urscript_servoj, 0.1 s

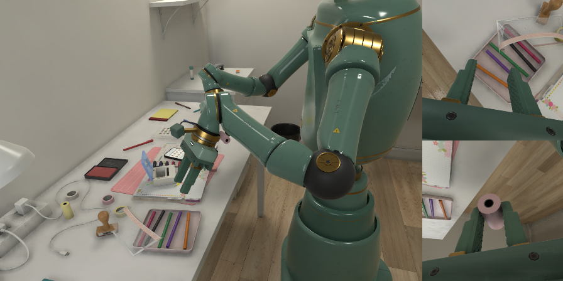R joints 47 2 -44 89 104 -123 -23, 415 68 904, -25 49 -84, -83 -55 -7, 25. L joints 22 60 -20 125 71 -115 -71, 457 401 933, 44 29 -85, 56 -83 1, 41. Torso joints 328. Base. Camera 220 1005 1382, 22 -86 -46, -98 -21 -7
servoj([0.8169, 0.0338, -0.7676, 1.5525, 1.8203, -2.1551, -0.3928]) # right
rq_move(198) # right
servoj([0.3793, 1.0422, -0.3455, 2.1860, 1.2435, -2.0081, -1.2473]) # left
rq_move(159) # left
set_torso([0.328])
set_base([0.000, 0.000, 0.0000])

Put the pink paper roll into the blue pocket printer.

servoj([0.8173, 0.0333, -0.7669, 1.5504, 1.8201, -2.1548, -0.3945]) # right
rq_move(209) # right
servoj([0.3807, 1.0407, -0.3465, 2.1844, 1.2427, -2.0083, -1.2483]) # left
set_base([0.026, 0.024, -0.0348])
